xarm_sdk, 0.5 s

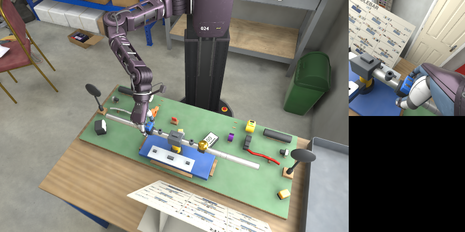R 615 -251 1006, 10 23 -97, 94 -35 1, 29, tips 12 11 105, 13 68 106, 5 38 58, -8 35 51, -18 34 46. Base. Camera 1082 -98 1725, -59 -7 -80, -5 100 -5
arm.set_servo_cartesian([615.0, -250.9, 1005.9, 179.3, -14.8, 69.6])
arm.set_gripper_position(307)
arm.move_thumb(12.3, 11.0, 104.5)
arm.move_index(12.9, 67.9, 105.5)
arm.move_middle(5.3, 37.6, 57.9)
arm.move_ring(-8.1, 35.0, 50.7)
arm.move_little(-18.3, 33.9, 46.4)
base.move(0.0, 0.0, 0.0)

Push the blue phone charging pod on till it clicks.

arm.set_servo_cartesian([608.9, -268.1, 1002.7, 180.0, -14.1, 69.9])
arm.set_gripper_position(301)
arm.move_thumb(12.0, 10.9, 104.5)
arm.move_index(12.8, 67.5, 105.5)
arm.move_middle(5.3, 36.6, 61.9)
arm.move_ring(-8.1, 35.0, 53.7)
arm.move_little(-17.7, 33.0, 50.4)
base.move(0.1, 0.1, 0.0)
